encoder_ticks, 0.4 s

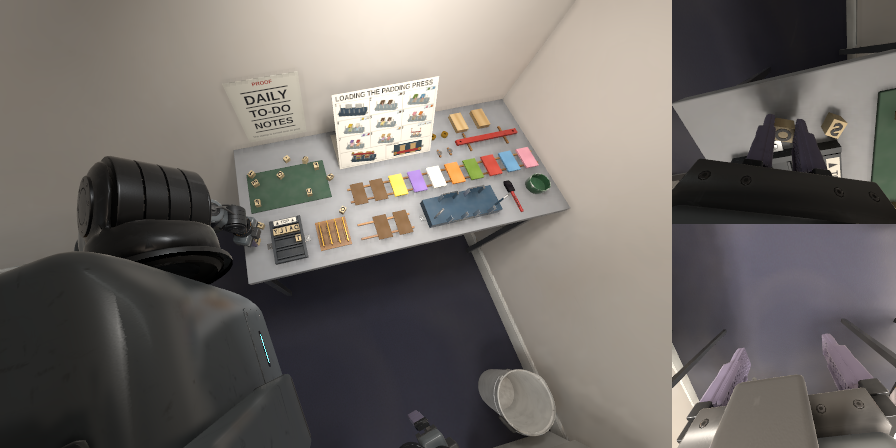R joints -23 13 -13 121 53 -99 -36, 275 -281 986, 0 0 -100, 0 -100 0, 94. L joints -49 5 36 97 -45 -46 -21, 22 448 842, 0 0 -100, 56 83 0, 25. Torso joints 662. Base. Head 66 69. Camera 183 51 1770, 15 33 -93, 91 -41 0
1788,2200,1904,3420,2655,924,1638,94,1489,2101,2462,3155,1537,1525,1808,25,662,0,0,2048,2798,2830

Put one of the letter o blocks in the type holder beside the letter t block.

1789,2202,1903,3422,2654,921,1640,94,1537,2063,2487,3223,1468,1430,1934,14,661,0,0,2048,2798,2830
